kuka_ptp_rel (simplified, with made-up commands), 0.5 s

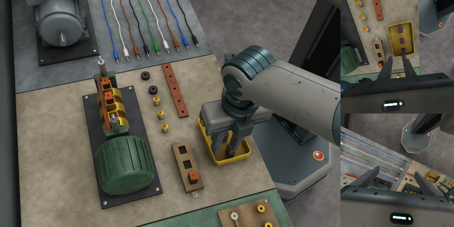R joints 125 64 -80 138 -48 105 -99, 322 -301 399, 0 0 -100, 0 100 0, 128. L joints 98 36 -113 118 -93 71 -26, 518 161 88, 0 0 -100, -96 28 0, 35. Torso joints 727. Camera 809 380 763, -29 -45 -85, -85 52 2

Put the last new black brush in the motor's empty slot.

R: PTP_REL {A1 0.10, A2 0.06, A3 0.06, A4 0.13, A5 0.12, A6 -0.01, A7 0.08}
L: PTP_REL {A1 -1.77, A2 -2.39, A3 1.78, A4 -13.58, A5 3.36, A6 0.78, A7 -11.40}
